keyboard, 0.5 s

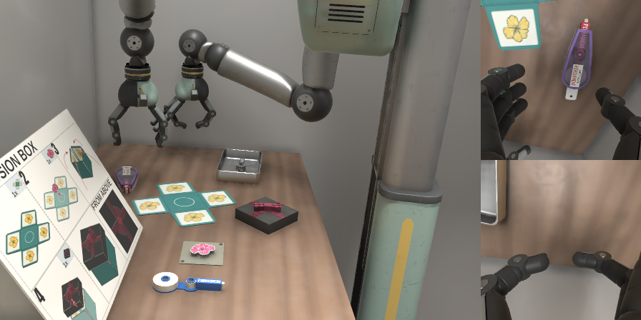R -115 417 1353, 0 100 1, -97 0 -23, 24, tips 0 -22 129, 23 98 133, 0 20 130, -23 102 129. L -225 392 1161, 0 100 -1, -97 0 -24, 82, tips 0 51 145, 23 -49 147, 0 -49 147, -23 -48 147. Base. Camera 504, 2 35 94, 100 -6 0

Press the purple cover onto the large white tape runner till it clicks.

esc
